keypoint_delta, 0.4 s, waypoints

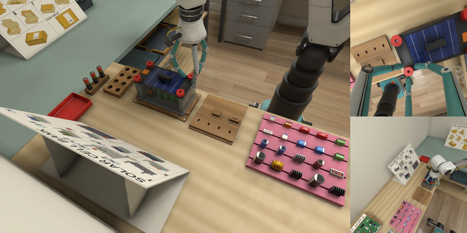R 22 479 531, 0 100 0, -20 0 98, 35, tips 0 -24 199, 21 12 199, -21 12 199. Base. Camera 1409, -5 79 61, 100 7 0

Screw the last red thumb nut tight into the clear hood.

R500500500494500529506500471t500519496i478487493m522488494 B500500500
